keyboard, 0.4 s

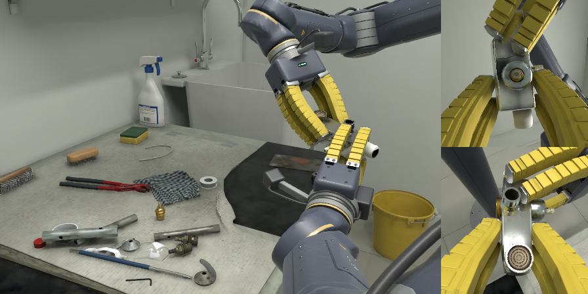R 189 233 663, 42 74 -53, -86 14 -49, 28. L 219 238 621, 43 -28 86, -11 -96 -26, 38. Camera 493, 0 36 93, 100 -1 0

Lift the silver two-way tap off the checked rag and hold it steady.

R> z26 L> a1 x10
